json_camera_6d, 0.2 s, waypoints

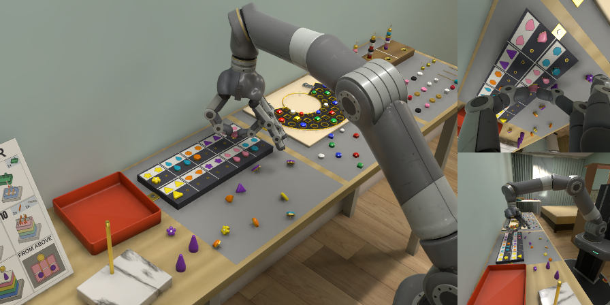R 16 -44 1521, -10 87 48, 99 15 -7, 10, tips 0 -19 158, 30 115 166, 0 14 161, -30 113 165. Base. Camera 939, 5 -80 -59
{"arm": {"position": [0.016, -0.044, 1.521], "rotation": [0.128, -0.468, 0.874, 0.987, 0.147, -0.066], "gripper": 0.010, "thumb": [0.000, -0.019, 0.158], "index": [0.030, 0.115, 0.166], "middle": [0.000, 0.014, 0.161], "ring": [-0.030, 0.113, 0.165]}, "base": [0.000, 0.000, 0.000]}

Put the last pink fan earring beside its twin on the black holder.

{"arm": {"position": [0.018, -0.057, 1.550], "rotation": [0.021, -0.383, 0.923, 0.992, 0.121, 0.028], "gripper": 0.000, "thumb": [0.000, -0.017, 0.157], "index": [0.030, 0.118, 0.163], "middle": [0.000, 0.011, 0.159], "ring": [-0.030, 0.113, 0.166]}, "base": [0.000, 0.000, -0.001]}
